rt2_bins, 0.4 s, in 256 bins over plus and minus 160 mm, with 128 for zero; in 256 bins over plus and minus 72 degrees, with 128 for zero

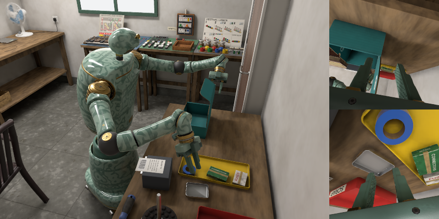R 614 -427 78, 37 -33 -87, 50 86 -11, 30. L 652 181 125, -5 -75 -66, 100 -4 -3, 40. Base. Camera 663 -1121 794, -21 82 -53, 97 24 0

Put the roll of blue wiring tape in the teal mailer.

0 113 174 124 143 137 173 185 128 128 128 128 128 128 162 128 128 128
